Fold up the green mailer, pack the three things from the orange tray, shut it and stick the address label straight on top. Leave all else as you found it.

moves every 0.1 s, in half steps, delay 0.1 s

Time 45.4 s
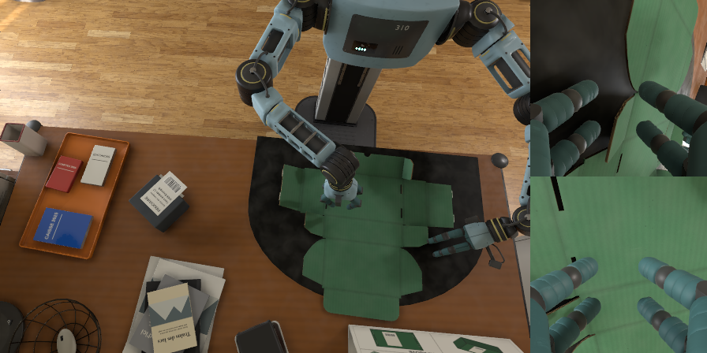C570 R550730315521598493595478479030t519477631i519523631m481523631r481477631e490679378 L615737282422560481442420486030t519523631i519477631m481477631r481523631e675690366

R520562526 L492506506501498497500
R505540511 L477502507500498500500
L460496509498500505500
L455482509496500511500
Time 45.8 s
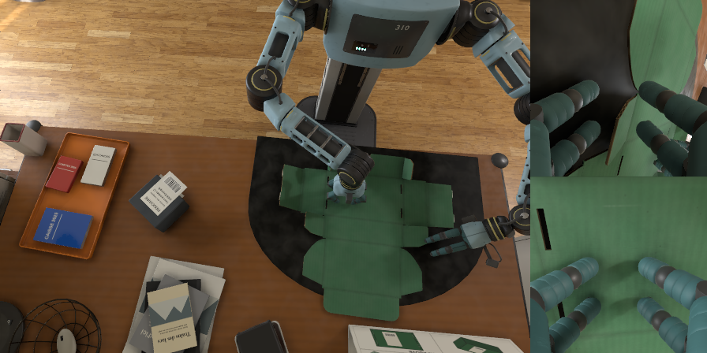C570 R555741321510600499599490487029t519478631i519523631m481523631r481477631e496682376 L613738283423561480441420485029t519523631i519477631m481477631r481523631e675690367

R498508501 L459464507497500515500
L461450506496500518500
Rt500498501 L455444509497500515500
Rr500498501 L442450509e494484492
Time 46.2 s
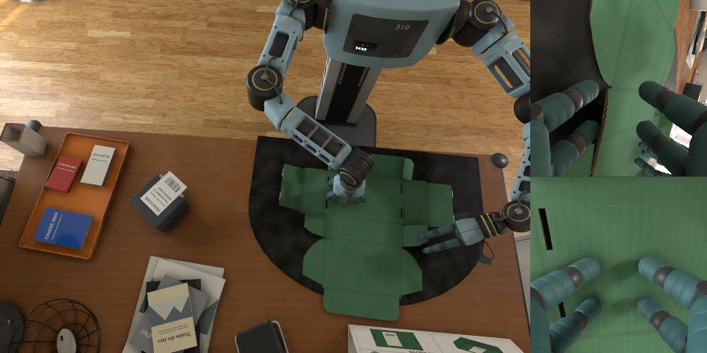C570 R555741321509600499599491487029t519478631i519523631m481523631r481478630e496682376 L607733284419554479447416486030t519523631i519477631m481476631r481523631e676690367

L429460511499500503500e487476488
Rt500497501 L420480511502500495500m500502500e474476480
Rr500498501 L419498512503500487500
L424518509504500482500m500503500
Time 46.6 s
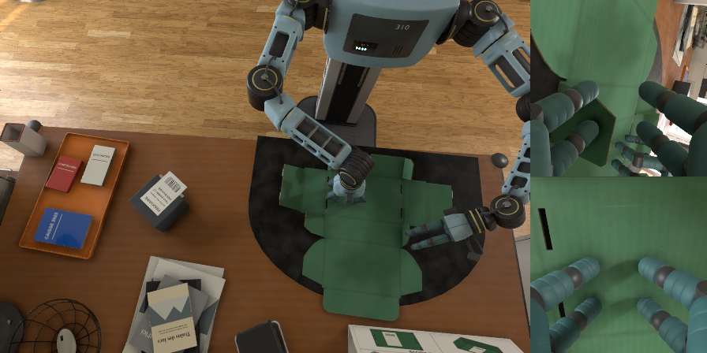C570 R555741321509600499599491487029t519478631i519523631m481523631r481478631e496682376 L595726285418553479449415487030t519523631i519477631m481475631r481523631e674687365

Rr500498501 L433532509504500478500
Rt500497501 L449544506506500477500
Rr500497501 L462544504505500479500
L477534503504500487500
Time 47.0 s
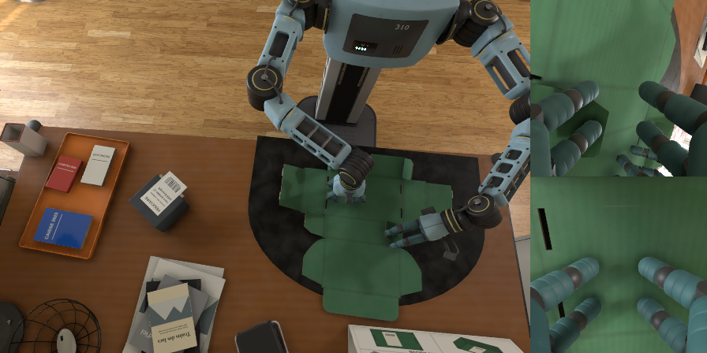C570 R555741321509600499599491487029t519478631i519523631m481523631r481477631e496682376 L584732287425563481439422484030t519523631i519477631m481478631r481523631e667684361

R498502501 L491512500503500492500
R493466495499502494500t500497501r500497501 L509472500502500490500
R486428485496506488500r500497501 L525436496502500486500m500499500
R462418461492516475500t500499500r500500501 L531412500506500468500
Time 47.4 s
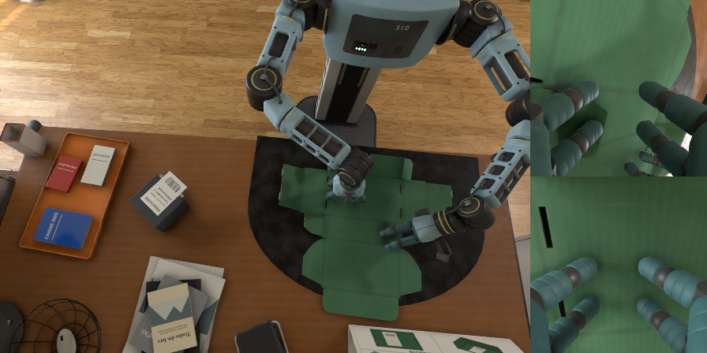C570 R555739320510599499599490486031t519475632i519523631m481523631r481476631e496682376 L583733286429568482434427483030t519523631i519477631m481479631r481523631e663683359

R439438441487526462500t500501500r500501500 L530412510510504453500m500498500
R421462423483532453500t500502499r500502499 L516434537510514444500
R415476415482536451500 L503462568508524440500
R415480415482536451500 L493490598506534441500
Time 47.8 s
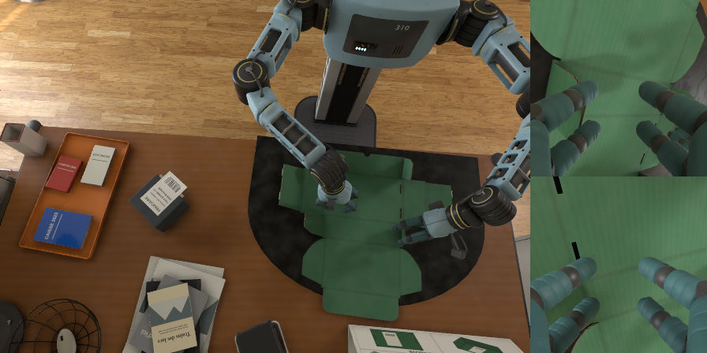C570 R545728310531595489591467474030t519476631i519523631m481523631r481476631e488680379 L588721289448585488417447483030t519523631i519477631m481477631r481523631e661670359

R416484422481534449500 L491506615503540445500e475446504
R405496441480528447500 L487526621504542446500
R393514462477520446500 L487546616504540451500
R394546486476512452500 L488580587504530464500
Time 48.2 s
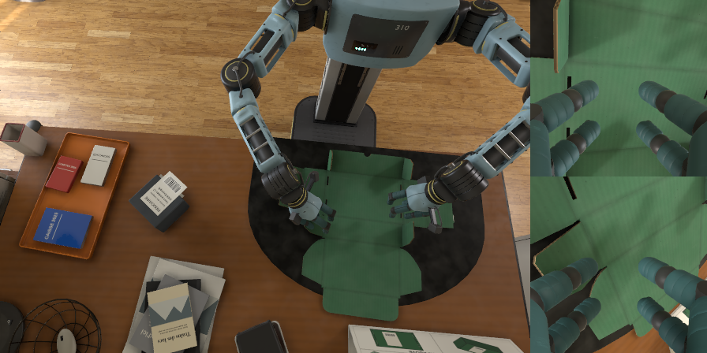C570 R531726297554580472571439464030t519477631i519523631m481523631r481477631e481686385 L587722308477597498403477503030t519523631i519477631m481477631r481523631e657661360

R411570502477506458500 L492606551503518480500
R452570507485504474500 L498604523503508492500
R490552503492502488500 L502576508
R527526500496500496500 L504540504
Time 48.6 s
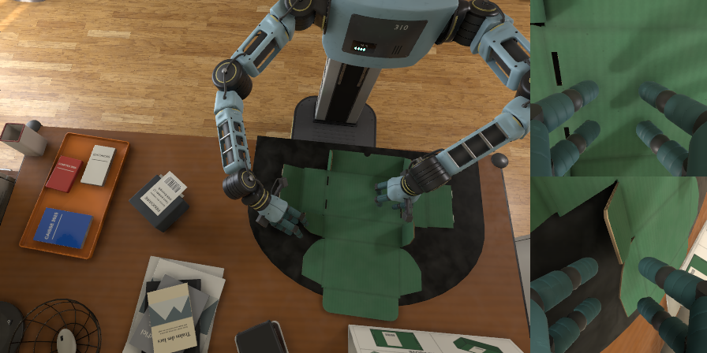C570 R517736296569562462553421469030t519477631i519523631m481523631r481477631e474697393 L585739316490599501401489513030t519523631i519477631m481477631r481523631e653663358

R544508498496500496500
R546484497493500490500 L502510504i500499500
R543466496493500486500
R541450497492500484500 Li500497501m500498501
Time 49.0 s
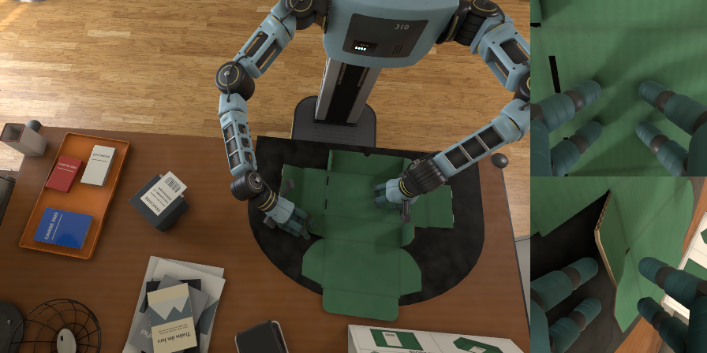C570 R524736295571558460550418472030t519477631i519523631m481523631r481477631e475699393 L586741316490600501401490513028t519523631i519479630m481478630r481523631e652665357

R546444497493500486500
R558450495
R571460493499500498500 Li500496501m500498502
R580480491504500507500t500501500 Lm500497502
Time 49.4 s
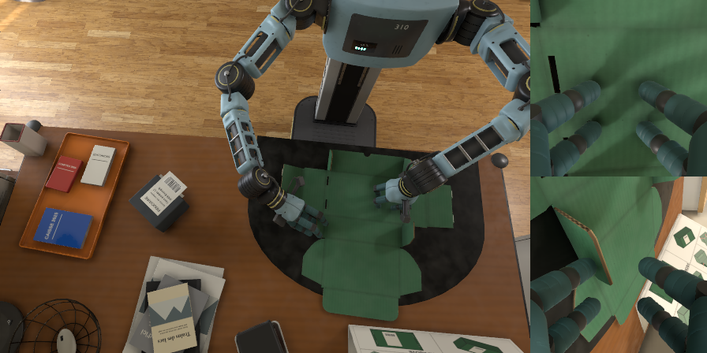C570 R532728294575551457544414475031t519476631i519523631m481523631r481477631e475699393 L586741316490600501401490514028t519523631i519478630m481478630r481523631e652665357

R582498490506500512500
R575518489508500516500t500502500 Li500496502
R564532490510500520500
R550542493512500519500 Lm500497502
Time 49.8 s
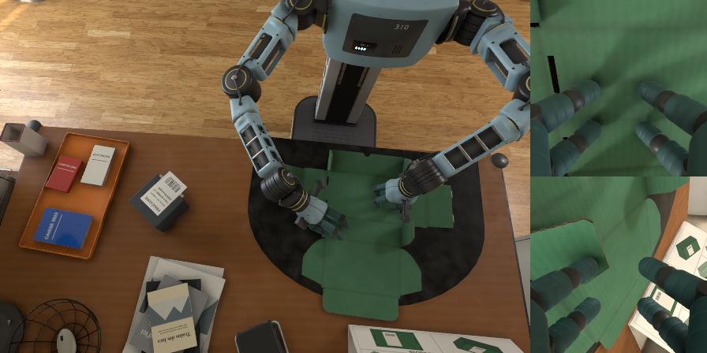C570 R545728292571558460550418472030t519477631i519523631m481523631r481477631e480696388 L586741316490600501401490514029t519523631i519478631m481478631r481523631e652665357

R536546495512500519500
R521534498 Li500495501
Lm500496502
Rt500499501
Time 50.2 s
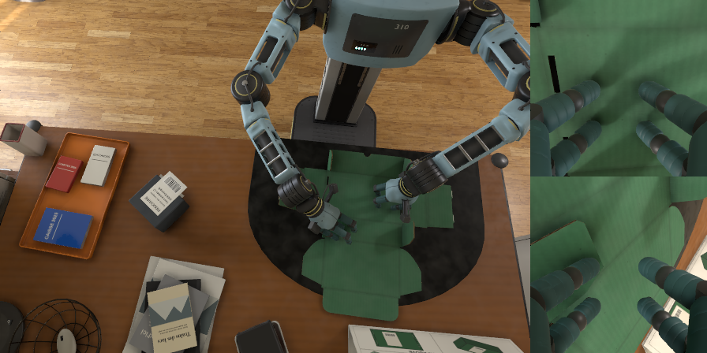C570 R551735291565567464558425467029t519478631i519523631m481523631r481477631e487695383 L586741316490600501401490514029t519523631i519478631m481478631r481523631e652665357

hold
Li500495501
Rt500499500 Li500495501
hold
R502500499 Lm500495502
Rt500498500 Li500494501
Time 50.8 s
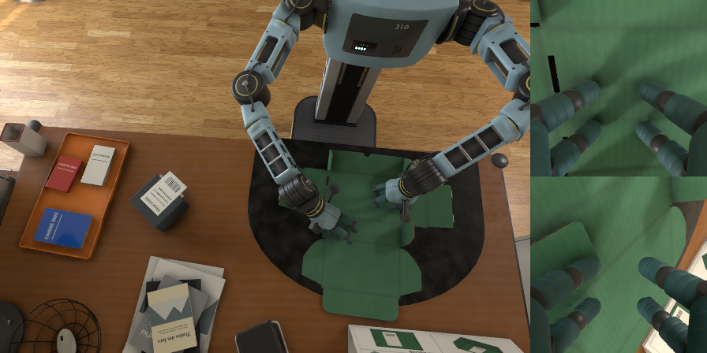C570 R551735291565567463558425467029t519478631i519523631m481523631r481477631e487695382 L586741316490600501401490514029t519523631i519477631m481478631r481523631e652665357

hold
hold
R500500500
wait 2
R487466502504500507500t500493500i500506500m500506500r500494500
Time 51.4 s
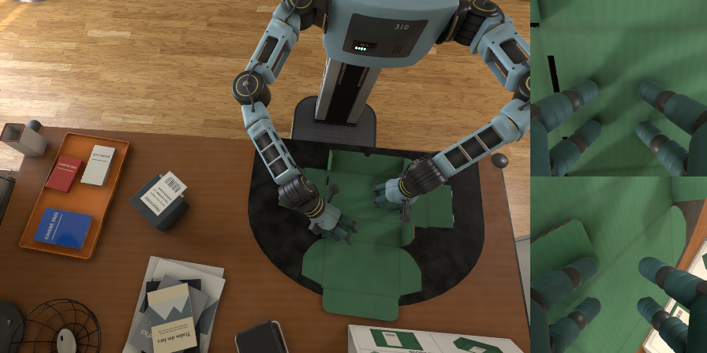C570 R551735291565567463558425467030t519476631i519523631m481523631r481477631e487695382 L586741317490600501401490514030t519523631i519476631m481477631r481523631e652665357

R473430505507500514500t500492499 Li500496501m500495501
R453402508515500530500t500492499
R437402518523500542500t500498500 Lm500494501
R413426542520500535500t500502500
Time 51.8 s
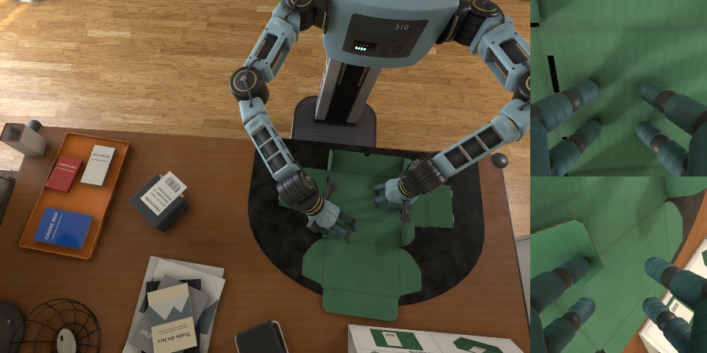C570 R547727291560573466563431464043t519469631i519528631m481528631r481472631e486689381 L586741317490600501401490514030t519523631i519476631m481477631r481523631e652665357

R392456570512498519500
R378490595501492502500t500502500 Li500496502m500494502
R379512611498486492500
R387530618496480488500
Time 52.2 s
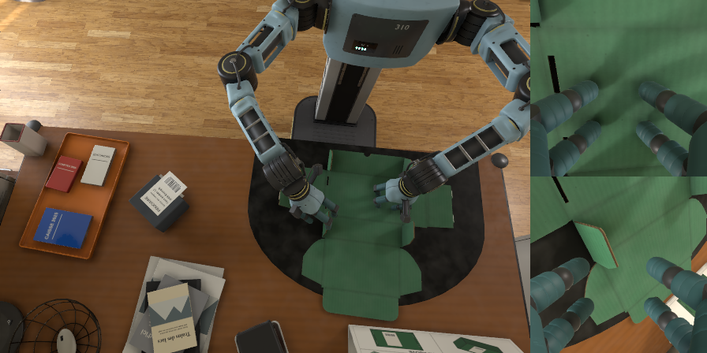C570 R530717301549583472572444460042t519471631i519529631m481529631r481471631e476681388 L586741316490600501401490513030t519523631i519477631m481478631r481523631e652665357

R394542619495476485500
R400568600493478481500 Li500497501
R409584577491482478500
R438572545 Li500497501
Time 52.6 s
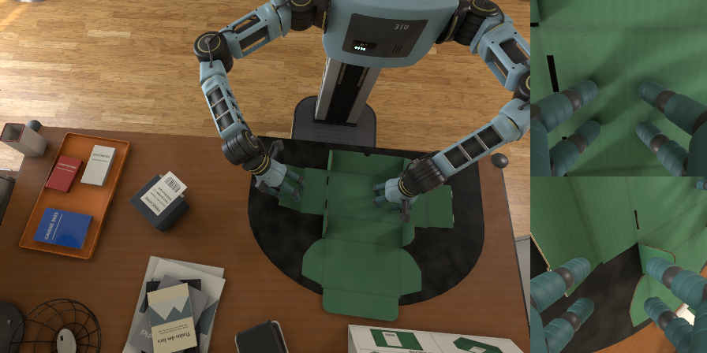C570 R511724321559577475571436471041t519471631i519529631m481529631r481471631e461686408 L586741317490600501401490513031t519523631i519476631m481477631r481523631e652665357

R468540521 Li500498501
R492512506501498497500 L504512503
R501502502
hold
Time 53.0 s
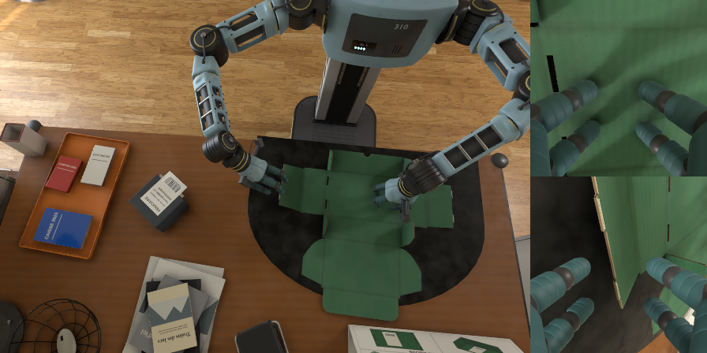C570 R503733326565572476568431476041t519471631i519529631m481529631r481471631e458689415 L586741317490600501401490513031t519523631i519476631m481477631r481523631e652665357

R504502500500500500500 Li500498501
R516514501497500490500
R530528503493500481500
R541526502491502473500
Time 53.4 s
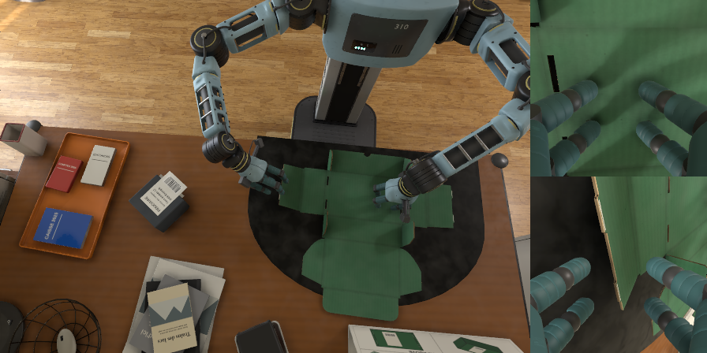C570 R504733326566571476567429476041t519471631i519529631m481529631r481471631e458689415 L586741317491600501401491513030t519523631i519476631m481477631r481523631e652665357

R545514500491502473500e501516506
R544492498490500476500e501508502 Li500499501
R539476498491500478500
R535454498490500476500
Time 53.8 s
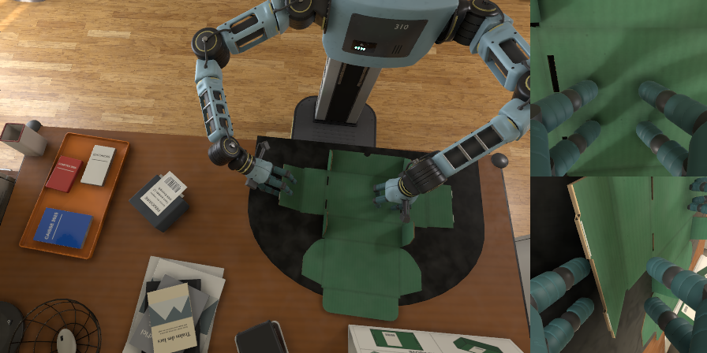C570 R510736326575560473556420479041t519471631i519529631m481529631r481471631e458692416 L586741317491600501401491513030t519523631i519476631m481477631r481523631e652665357

R532436497491500473500
R540422495489500470500
R552418496487500466500
R571420493486500464500
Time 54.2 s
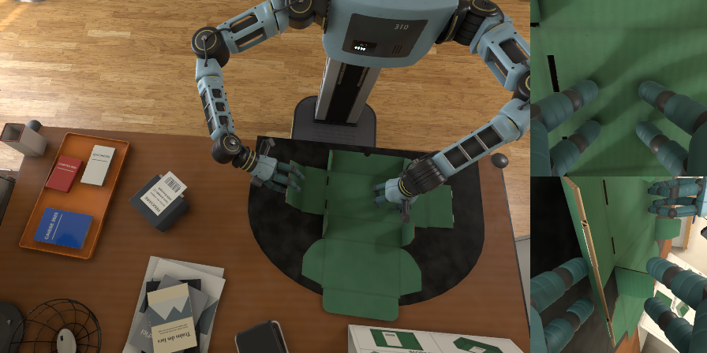C570 R517726326584545469542411485042t519470631i519529631m481529631r481471631e458692417 L586741317491600501401491513030t519523631i519476631m481477631r481523631e652665357

R585426491487500466500
R597444489490500471500 Lm500494501
R605462487495500480500
R605484487 Li500500501
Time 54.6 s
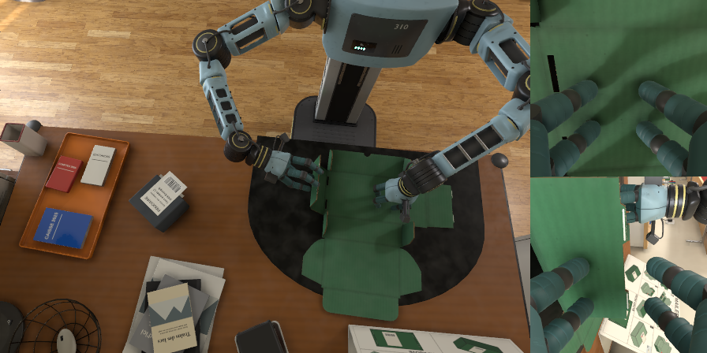C570 R530713324591525467524403492042t519470631i519529631m481529631r481471631e459695416 L586741317491600501401491513030t519523631i519476631m481477631r481523631e652665357

R604500488500500500500t500501500
R597518487502500508500t500501501
R586526488505500513500 Li500500501
R559522493 Li500500501
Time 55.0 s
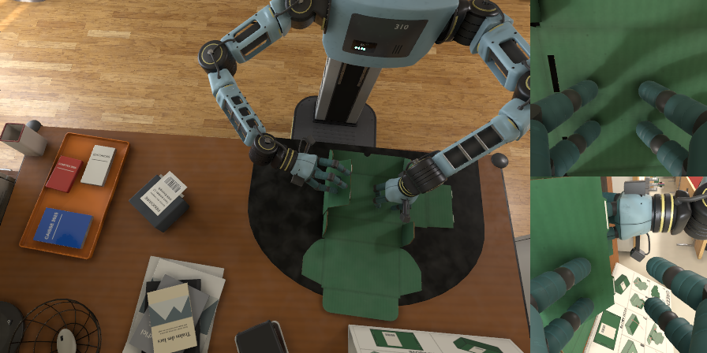C570 R547712322592523467522403492041t519472631i519529631m481529631r481471631e463697408 L586741317491600500401491513030t519523631i519477631m481477631r481523631e652665357

R523508497 L502508504i500500501
R476486505497500495500t500499500 L502498504i500500501
R433470514495500489500t500498500 L500484504i500499500m500493502
R400470528497494495500 L500470504
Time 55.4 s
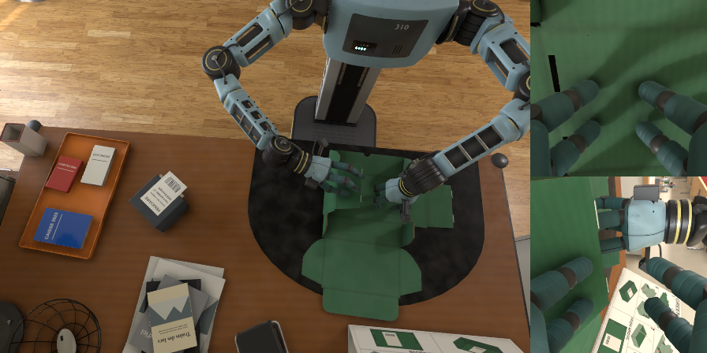C570 R553714321591527467525404491040t519473631i519529631m481529631r481471631e465697405 L586741317490600501401490513030t519523631i519477631m481477631r481523631e652665357

R382478542502488508500 L499458503i500500499m500499500
R372486544509488527500t500498500 L502454504m500504499e497478504
R375488541513490543500 L501456502m500505499
R408474544516492554500 L501458502m500504499
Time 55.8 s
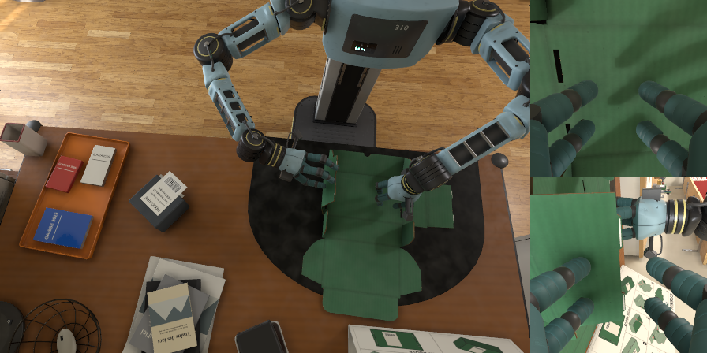C570 R538710325592527471525404492041t519471631i519529631m481529631r481471631e459693414 L586736317490599501401490513030t519523631i519477631m481472632r481523631e653662358

R453460553517492561500t500501499 L501460502
R501448564516492563500 L503458501
R539446572513490565500t500501500 L504458500
R574462575508486565500 L506460495497500499500
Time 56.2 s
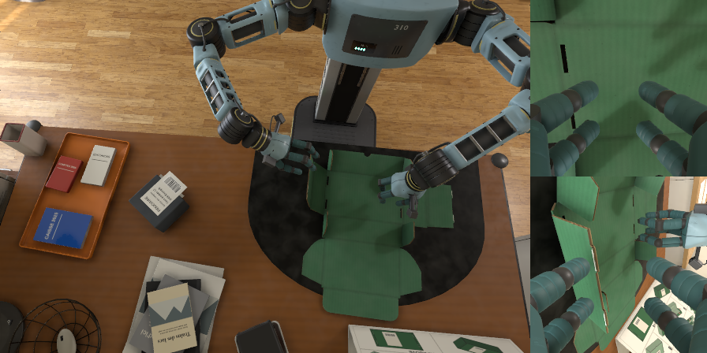C570 R523705335578559480557419485042t519471631i519529631m481529631r481471631e456683418 L585728317490599501401489513030t519523631i519477631m481476631r481523631e653659359

R603484575506482564500 L508462489495500498500
R629510574501478564500 L512470480492500497500
R646526572498476562500 L516476474489500496500
R654536570494474559500e599456369 L519486470487500497500
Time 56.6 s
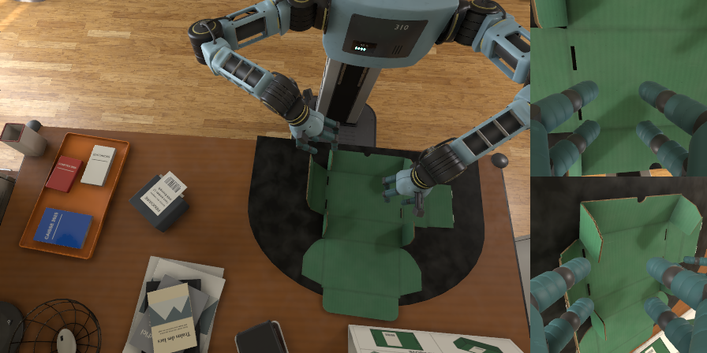C570 R538702347551585489584448489041t519471631i519529631m481529631r481471631e460677408 L586721315490600499401491514030t519523631i519477631m481476631r481523631e654656360

R657540566491472554500e626450369 L520492469486500498500
R656544560487468545500e644452382 L522500469485500497500
R657548553482464536500 L522502469485500497500
R654550543479460529500 L521504467485498497500
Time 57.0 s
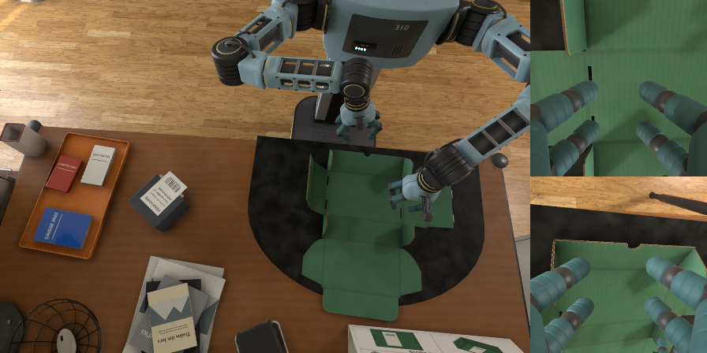C570 R564709358522597490598479505041t519471631i519529631m481529631r481471631e480669385 L590720309492599491401493514030t519523631i519477631m481476631r481523631e654655361

R650552536475458522500 L520504468485498497500
R641562527479462515500 L520504468485498497500
R628572518482470509500 L518504469485500497500
R612584508490482503500 L518504469485500497500
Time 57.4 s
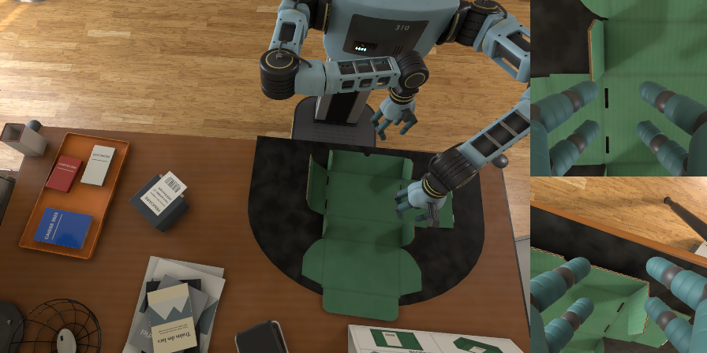C570 R590719364509598481595497530041t519471631i519529631m481529631r481471631e508665373 L593721303494598483401497514030t519523631i519477631m481476631r481523631e655656361

R592588500 L516504470485500497500
R562564498 L510504479
hold
R507508501 L499500498
